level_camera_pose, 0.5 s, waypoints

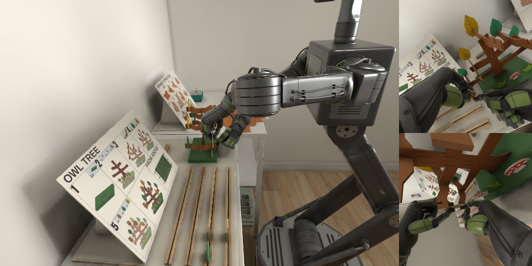R 83 431 794, -4 -29 -96, -73 66 -17, 0, tips 33 78 95, 28 111 121, 5 40 64, -10 37 59, -22 37 55. L 22 405 789, -4 100 4, 99 5 -14, 0, tips 15 -38 124, 23 -51 125, 6 -51 125, -10 -43 56, -22 -41 51. Base. Camera 554, -3 44 90, 100 7 0
R521608449496471404427566483000t500500500i500500500m500500500r500500500l500500500 L505601447496600504599505486000t500500500i500500500m500500500r500500500l500500500 B500500500

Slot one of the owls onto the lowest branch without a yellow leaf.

R521607449496471404427566483000t500501499i502497501 L506603448495600500599505487000t500486495i498507497m500506497r500501500l501500501
